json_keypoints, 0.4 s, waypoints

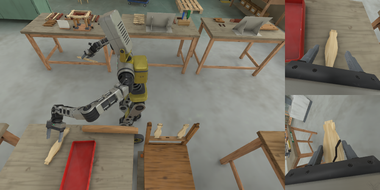R 479 -403 974, 74 -4 -68, -52 -67 -53, 57. L 563 458 933, 24 67 -70, 94 -35 -1, 80. Base. Camera 36 885 1870, -10 -63 -77, -99 11 4
{"right": {"points": [390.4, -398.5, 1055.2, 498.7, -377.1, 994.5, 458.7, -428.7, 953.7]}, "left": {"points": [533.7, 376.8, 1016.8, 609.8, 440.0, 932.6, 516.4, 475.2, 933.8]}, "base": [0.0, 0.0, 0.000]}

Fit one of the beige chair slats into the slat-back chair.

{"right": {"points": [390.1, -398.5, 1055.6, 495.9, -380.2, 992.3, 461.0, -425.3, 956.7]}, "left": {"points": [550.8, 403.3, 965.7, 624.2, 469.1, 881.0, 529.3, 500.2, 881.8]}, "base": [-0.1, 0.0, 0.000]}
